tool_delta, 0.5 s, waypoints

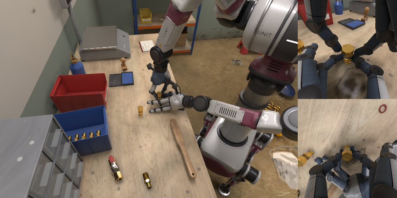R 47 616 625, 0 100 0, 76 0 65, 27, tips 0 -24 144, 23 90 139, 0 21 146, -23 96 135. L 50 649 621, -77 38 52, 58 8 81, 14, tips 0 17 143, 23 -78 145, 0 -14 145, -23 -87 141. Camera 1575, -1 73 69, 100 1 0

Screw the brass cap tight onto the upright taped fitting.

R500500500500500452506t500498500i500507495m500503500r500506495 L500500500500501499486t500473486i500500500m500539475r500498499
